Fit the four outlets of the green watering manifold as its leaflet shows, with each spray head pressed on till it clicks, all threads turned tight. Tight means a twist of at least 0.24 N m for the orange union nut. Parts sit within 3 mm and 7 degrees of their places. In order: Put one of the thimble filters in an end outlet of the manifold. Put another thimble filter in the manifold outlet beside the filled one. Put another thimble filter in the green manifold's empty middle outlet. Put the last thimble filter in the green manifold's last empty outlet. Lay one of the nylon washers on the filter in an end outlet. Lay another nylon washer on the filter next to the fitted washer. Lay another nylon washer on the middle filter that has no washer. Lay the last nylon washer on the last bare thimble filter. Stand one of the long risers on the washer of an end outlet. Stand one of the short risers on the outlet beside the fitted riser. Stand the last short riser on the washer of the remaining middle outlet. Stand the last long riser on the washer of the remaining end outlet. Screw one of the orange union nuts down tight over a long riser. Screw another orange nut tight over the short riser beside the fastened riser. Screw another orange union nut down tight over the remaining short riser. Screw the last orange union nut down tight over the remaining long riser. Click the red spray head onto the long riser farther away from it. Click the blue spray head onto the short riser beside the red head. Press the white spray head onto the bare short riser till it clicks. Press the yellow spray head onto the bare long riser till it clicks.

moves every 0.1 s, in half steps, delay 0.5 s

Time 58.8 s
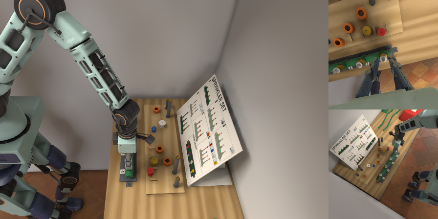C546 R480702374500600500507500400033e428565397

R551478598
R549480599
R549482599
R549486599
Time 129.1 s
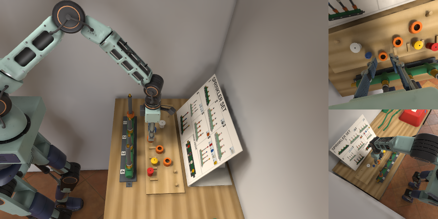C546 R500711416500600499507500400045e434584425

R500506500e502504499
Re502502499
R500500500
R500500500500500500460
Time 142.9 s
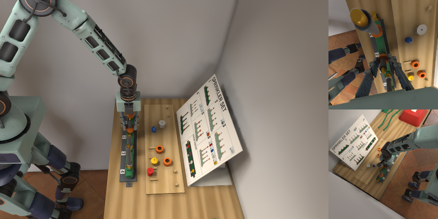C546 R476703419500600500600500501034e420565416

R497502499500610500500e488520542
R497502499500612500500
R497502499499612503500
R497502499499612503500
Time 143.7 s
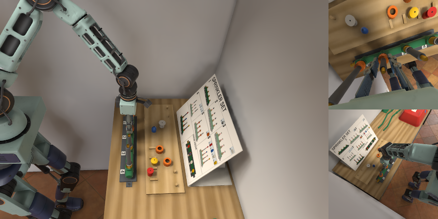C546 R476703419500600500489500401034e415572433

R498502501498612501500e488536538
R498502501498612501500
R498502501498610501500
R498502501498612501500e490538533
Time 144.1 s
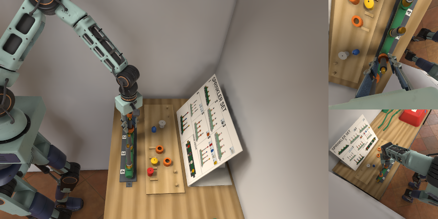C546 R476703419499600500418500443034e412578442

R498502501500612500500
R498502501498612501500e492538527
R498502501498612501500
R500502500500606500500e494534522
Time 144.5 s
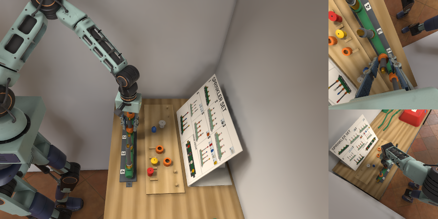C546 R476703419500600500403500523034e410584449

R500502500500566500500
hold
hold
hold
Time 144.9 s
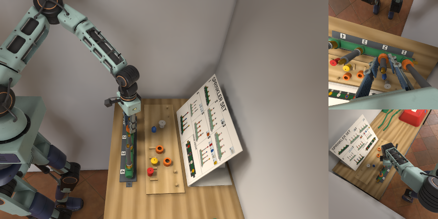C546 R476703419500600500453500588034e408592455

R500502500500500500511
hold
hold
hold
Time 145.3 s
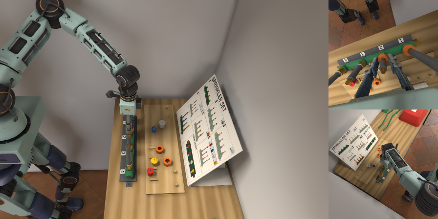C546 R476703419500600500501500600034e407596458

R500500500500476500500
R500500500500430500500
R500500500500398500500e507472482
R500500500500388500500
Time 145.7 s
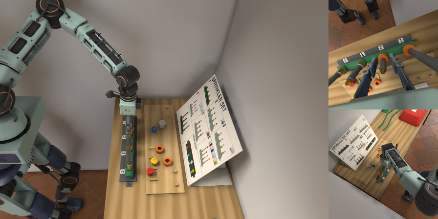C546 R476703419500600500501500600046e407596458

R500500500500388500500e508470477
R500498500500388500500
R499498498500388500500
R500500500501386502500e511468469
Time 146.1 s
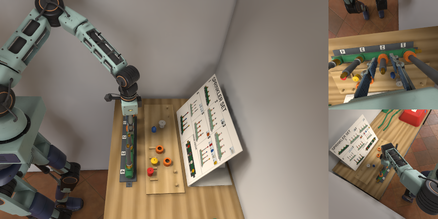C546 R476704419499600500467500595045e408594456

R500500500501390502500
R500500500502388499500e511472469
R499498498502390499500
R500500500500390500500
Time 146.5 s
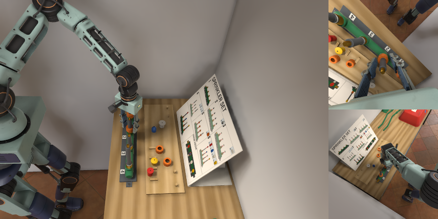C546 R476704419500600499407500538045e409587451

R501500502500388500500
R500500500500388500500e512476462
R500498500501390502500
R500500500501388502500
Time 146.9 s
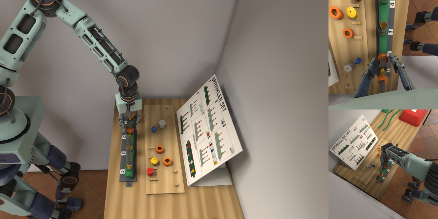C546 R476704419500600500411500455045e411580444

R500500500500388500500e512480462
R500500500500390500500
R500498500500390500500
R502498499502390499500e512484462
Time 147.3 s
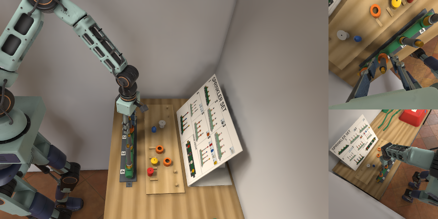C546 R476704419500600500474500403045e414574436

R500500500503388501500
R498500501500388500500
R500500500500388500500
R500500500500390500500e512492467
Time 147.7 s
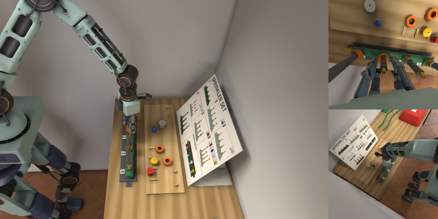C546 R476704419499600499563500423045e418569425

R502500499500390500500
R500500500500390500500
R500500500502388499500
R500500500503388501500e511496465
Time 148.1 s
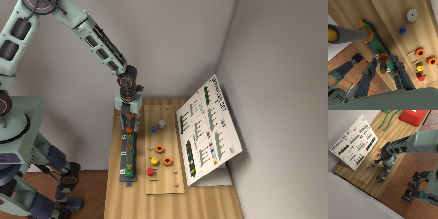C546 R476704419499600500599501487045e420566419

R500500500500414500500
R500500500500460500500
R498500501500490500500
R500500500
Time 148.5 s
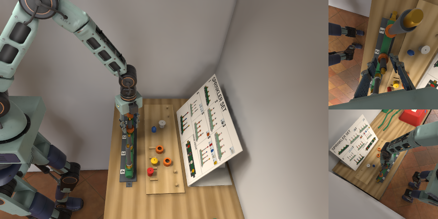C546 R476704419500600499576501565045e422565411

hold
R500500500500502500460
R500500500500502500460
R500500500500500500460
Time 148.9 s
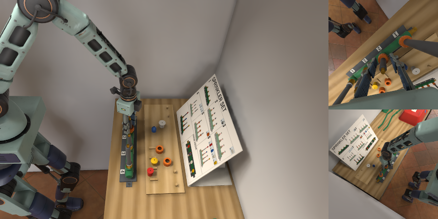C546 R476704419499600500535500594045e424564406

R500500500500500500464
hold
hold
R500500500500526500500
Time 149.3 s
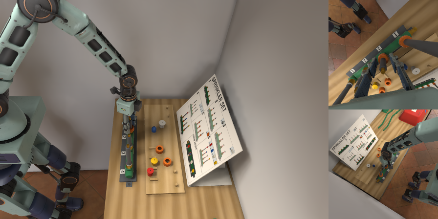C546 R476704419500600500535500593035e424564406

R500500500500570500500
R500500500500602500500
R500500500500610500500
R500500500500610500500e487506540
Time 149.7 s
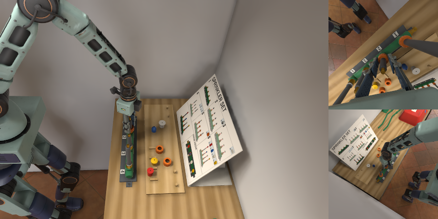C546 R476704419500600500535500594034e424564406

R500500500500612500500
R499500498498612501500
R499500498498612501500
R499500498498612501500e486512543
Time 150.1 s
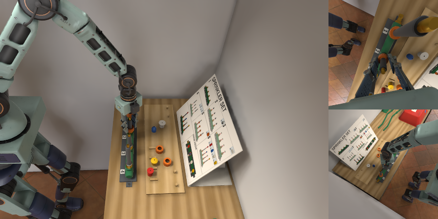C546 R476704419499600500580500561034e423565409

R497500499498612501500
R497500499498612501500
R497500499498612501500e486520543
R497500499498610501500
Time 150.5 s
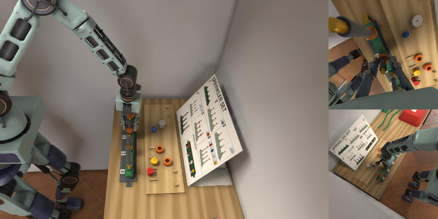C546 R476704419500600500598501481034e420566417

R497500499498612501500
R497500499498612501500e487524545
R497500499498610501500
R497500499498612501500e487530545
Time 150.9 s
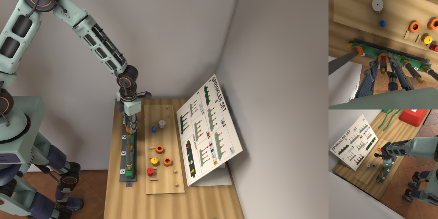C546 R476704419500600500550500413034e418569425

R498500501498612501500
R498500501498612501500
R498500501498612501500e487534540
R498500501498612501500
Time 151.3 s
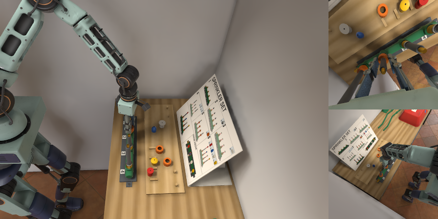C546 R476704419500600500469500405034e415573434

R498500501498612501500e488538538
R498500501499612503500
R498500501499612503500
R498500501500612500500e493536529
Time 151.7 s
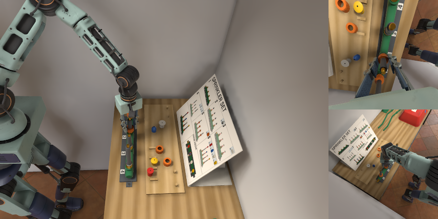C546 R476704419500600500408500461034e412579443

R498500501500614500500
R498500501498612501500
R498500501498612501500e492536523
R498500501500588500500
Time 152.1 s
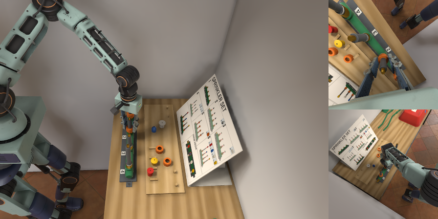C546 R476704419500600500410500543034e409586450

R500500500500542500500
hold
hold
R498500501500500500511
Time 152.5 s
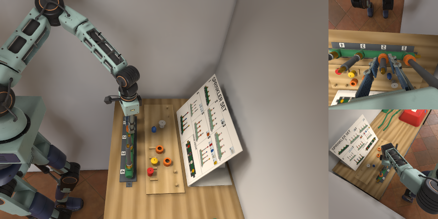C546 R476704419499600500472500596034e408593456

hold
hold
R501502497
R501502497498492501500
